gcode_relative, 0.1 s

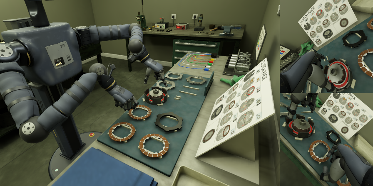R 496 -15 59, -8 8 -99, 98 19 -6, 19, tips 17 23 106, 17 70 107, 7 43 74, -10 41 66, -21 39 59. L 568 184 110, 2 2 -100, -100 -10 -2, 70, tips 15 12 123, 15 -104 124, 6 -43 78, -10 -41 66, -22 -39 59. Base. Camera 856 -522 513, -41 75 -52, 89 45 -6

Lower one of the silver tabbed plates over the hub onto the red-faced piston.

T2 G91 G1 X0.0 Y0.0 Z0.0 A0.0 B0.0 C0.0 S70.8
